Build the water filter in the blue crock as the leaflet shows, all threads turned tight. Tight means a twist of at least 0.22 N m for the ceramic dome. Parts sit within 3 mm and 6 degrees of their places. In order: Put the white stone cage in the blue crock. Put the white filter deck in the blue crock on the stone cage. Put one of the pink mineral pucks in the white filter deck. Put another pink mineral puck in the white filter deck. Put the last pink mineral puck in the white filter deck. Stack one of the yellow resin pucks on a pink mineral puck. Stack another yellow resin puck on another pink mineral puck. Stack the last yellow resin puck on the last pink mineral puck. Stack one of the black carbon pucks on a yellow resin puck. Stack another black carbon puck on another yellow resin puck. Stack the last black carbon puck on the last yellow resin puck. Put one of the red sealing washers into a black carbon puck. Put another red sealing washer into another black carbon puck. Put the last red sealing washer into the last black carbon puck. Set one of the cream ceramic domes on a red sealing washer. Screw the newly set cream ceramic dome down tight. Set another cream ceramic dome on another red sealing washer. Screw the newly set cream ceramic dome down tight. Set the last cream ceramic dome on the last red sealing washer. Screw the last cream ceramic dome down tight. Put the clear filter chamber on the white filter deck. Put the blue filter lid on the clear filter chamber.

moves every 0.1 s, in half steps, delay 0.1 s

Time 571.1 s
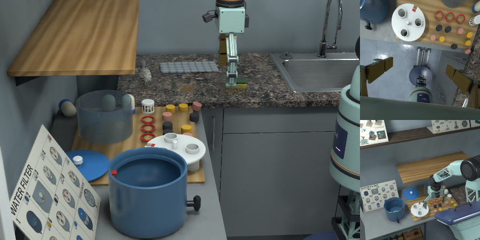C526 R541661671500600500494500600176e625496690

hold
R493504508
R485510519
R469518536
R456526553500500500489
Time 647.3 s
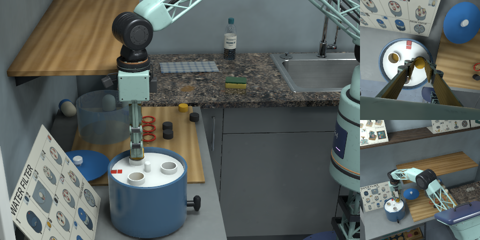C526 R471682588500600500494500600037e566551640

R500510500
R500510500
R500508500
R500506500
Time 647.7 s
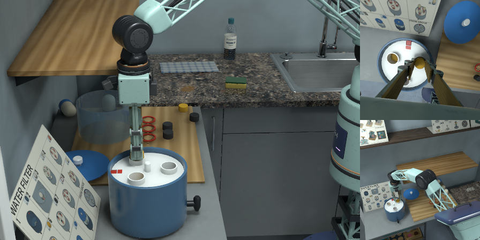C526 R471685588500600500494500600037e565551640

hold
hold
hold
R500500500500500500517
hold
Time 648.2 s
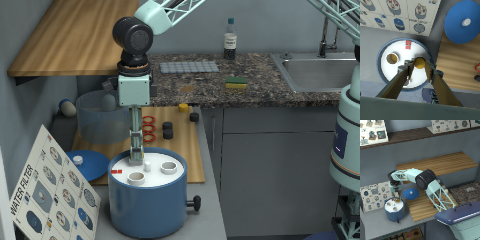C526 R471686588500600500494500600037e565552640

hold
hold
hold
hold
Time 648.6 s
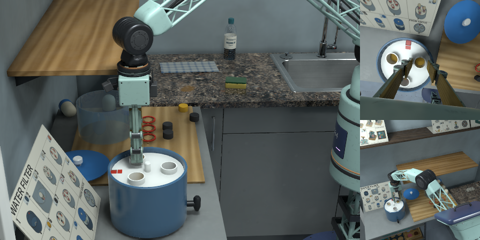C526 R471686588500600500494500600054e565552640

hold
hold
R500482500
R502464500
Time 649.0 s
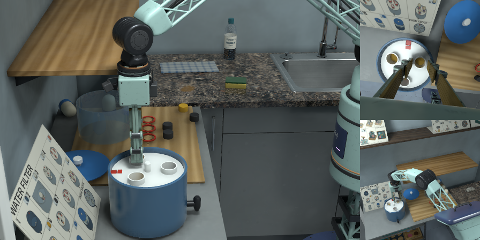C526 R471686588500600500494500600054e565552640

R514440505
R529430510
R552430526
R567440545
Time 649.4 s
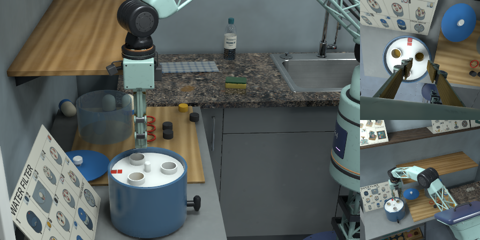C526 R476672590500600500494500600054e570545642

R571462575
R563482599
R546502613
R532512620
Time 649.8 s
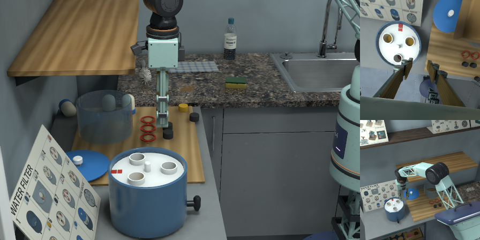C526 R490666607498600499494501600054e583527653

R519522626
R515526625
R511528625
R509530625
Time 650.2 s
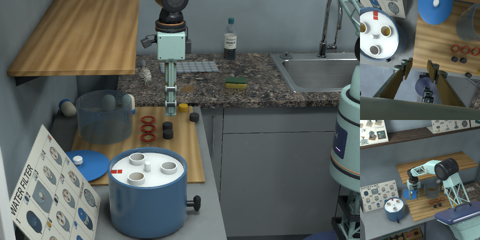C526 R494670634499600499494501600054e587520668

R507534625
R507534625
R510532623
R510534623
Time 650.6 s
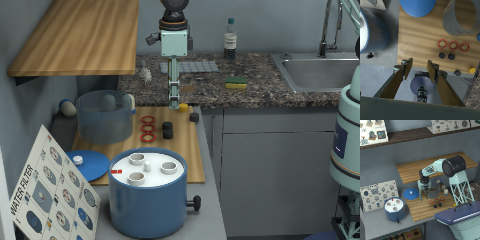C526 R496676658500600499494501600054e586518681

R512536623
R512538623
R512538623
R512538623
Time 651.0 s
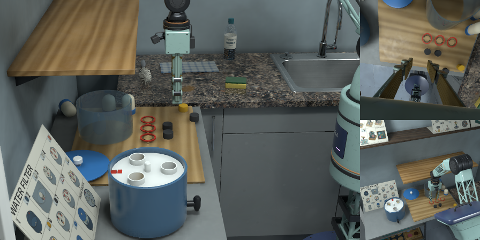C526 R499685688500600498494502600054e583518694

R512538623
R512538621
R512540621
R512542621
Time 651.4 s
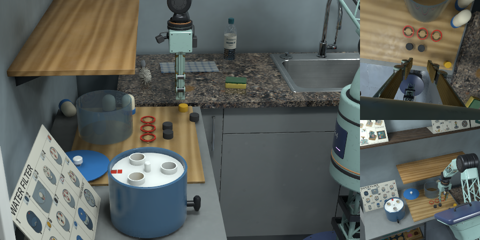C526 R501693715500600498494502600054e580520709

R510542619
R508542615
R507544601
R506542585
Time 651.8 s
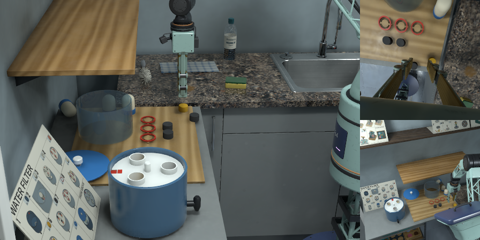C526 R503701737500600498494502600054e576525724

R506542563
R503540544
R500534522
R499524508
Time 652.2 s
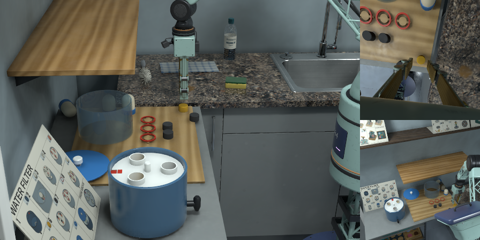C526 R505711752501600499494501600054e572531734

R500512502
hold
hold
hold
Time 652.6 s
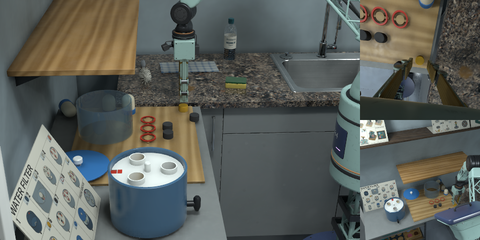C526 R505713753500600500494500600054e570532734

R500516498
R500530498
R498540500
R500536502
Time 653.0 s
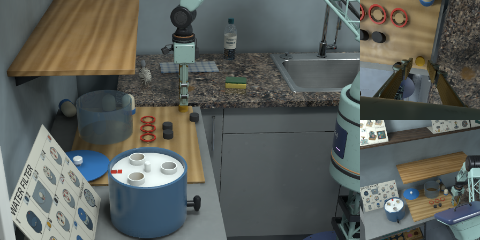C526 R505717753500600500494500600054e568534734

R500528500
R500518500
R500508500
hold
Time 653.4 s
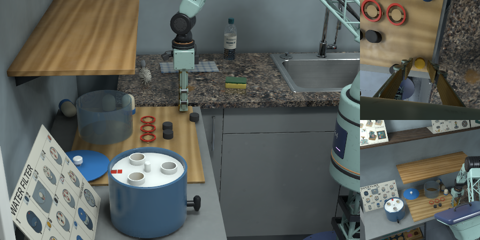C526 R504723753501600500494500600054e564538735

hold
R500500500500500500468
R500500500
hold
hold
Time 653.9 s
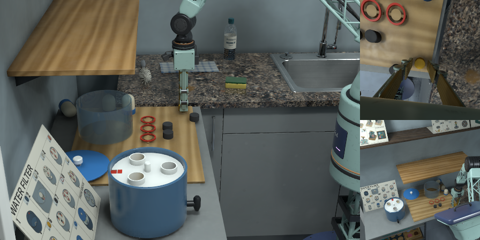C526 R504724753500600500494500600054e564539736

hold
hold
hold
hold
R500482498
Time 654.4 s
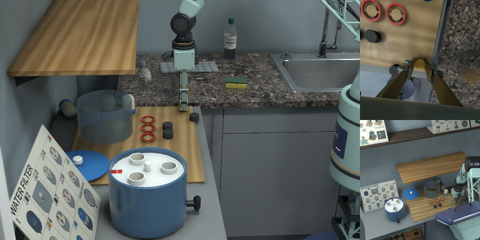C526 R504724753500600500494500600037e564539736

R501466492
R498454468
R496456440
R494454407
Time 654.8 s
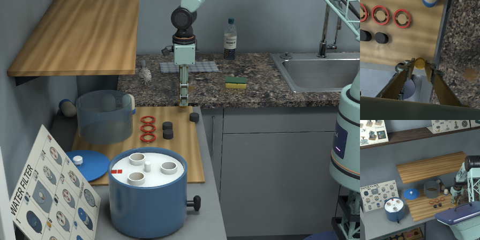C526 R504716748500600500494500600037e568534733

R494456387
R492460379
R492464377
R493466375
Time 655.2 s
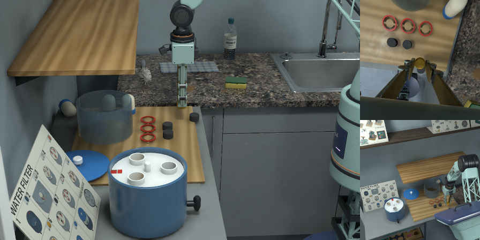C526 R503707724500600502494498600037e572527716

R493466373
R493468375
R493468375
R491468375
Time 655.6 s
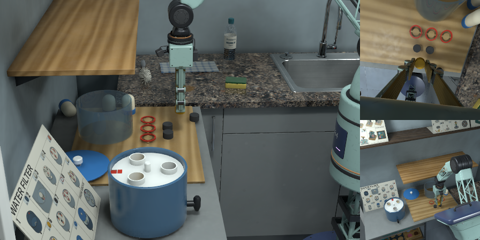C526 R501699696500600502494498600037e576523700

R493468373
R493468375
R491468375
R493468373
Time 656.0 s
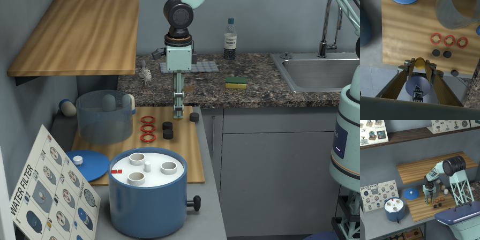C526 R500692669500600502494498600037e579522685

R493470373
R491472373
R491472373
R491474373
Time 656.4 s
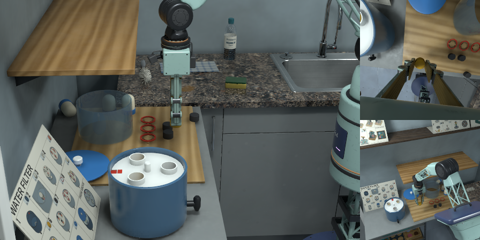C526 R498686644500600502494498600037e582523670

R491476373
R491480373
R491480371
R491486373
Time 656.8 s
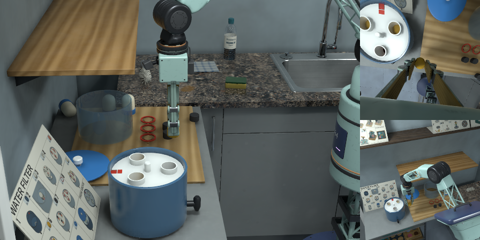C526 R497679613501600502494498600037e583526656

R490490377
R492496389
R493500403
R495506423
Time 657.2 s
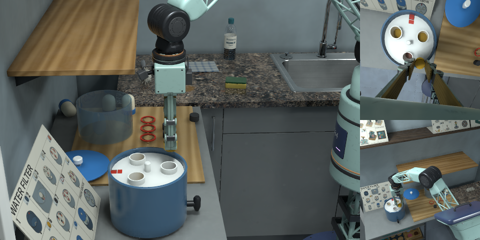C526 R495677590501600502494498600037e581534642

R494512443
R496518470
R497520488
hold
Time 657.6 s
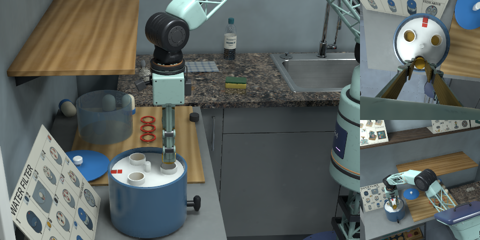C526 R494680577501600501494499600037e580539635

R500504502
hold
hold
hold
R498502500
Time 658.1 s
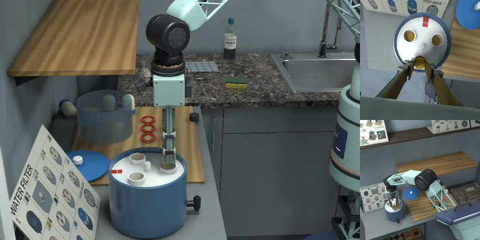C526 R494681577500600500494500600037e580539635

R498504500
R498508500
R500510500
R500510500
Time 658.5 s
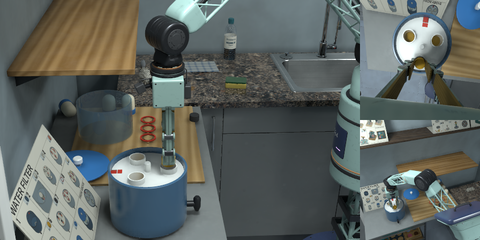C526 R494682577500600500494500600037e579540635

R500510500
R500510500
R500510500
R500510500
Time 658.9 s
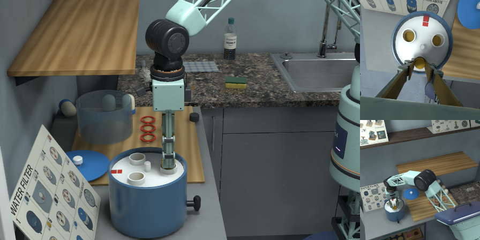C526 R494684577500600500494500600037e579541634

R500508500
hold
hold
hold
R500500500500500500516
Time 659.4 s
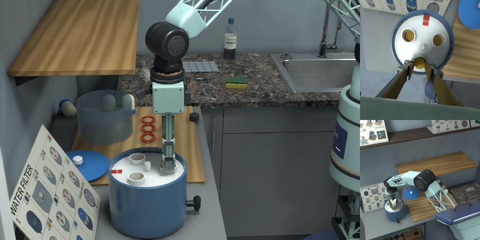C526 R494686577500600500494500600037e578542634

hold
hold
hold
hold
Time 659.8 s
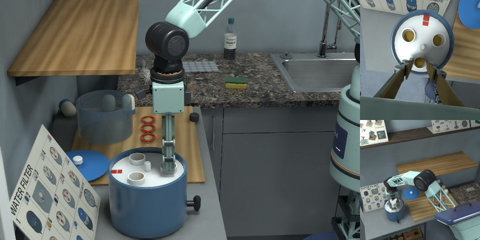C526 R494686577500600500494500600054e578542634

hold
hold
hold
R500484500
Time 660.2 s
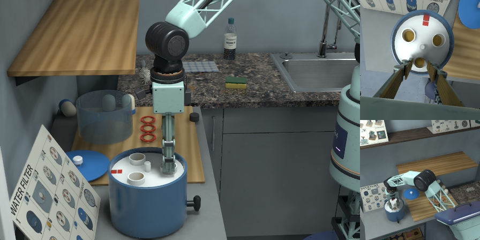C526 R494686577500600500494500600054e578542634

R502468504
R503460520
R501466540
R501482568
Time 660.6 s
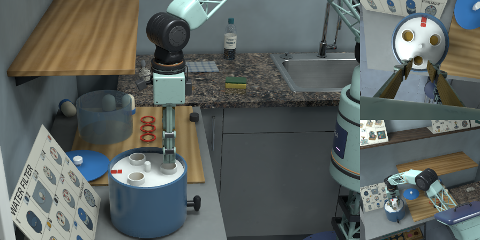C526 R494680578500600500494500600054e580538636

R504496590
R503510602
R501514602
R497518602
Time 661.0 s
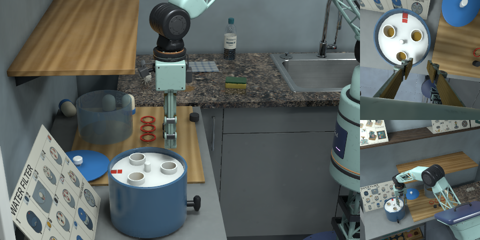C526 R495679599500600499494501600054e582531647

R495520604
R495522606
R493522604
R493522602
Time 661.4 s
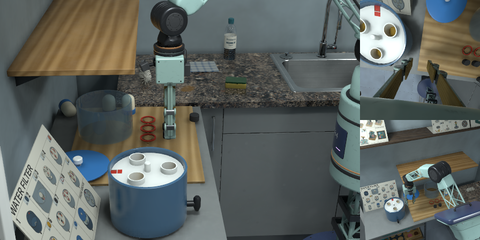C526 R494683619500600499494501600054e580528659

R495524602
R495526602
R495528602
R495530600
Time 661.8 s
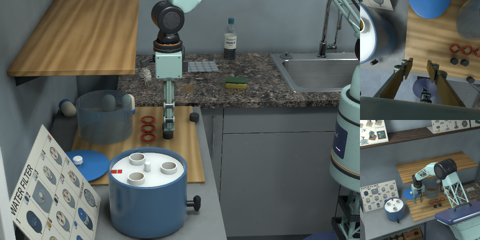C526 R492689645500600499494501600054e577526670

R495532602
R497532602
R497532600
R497532598
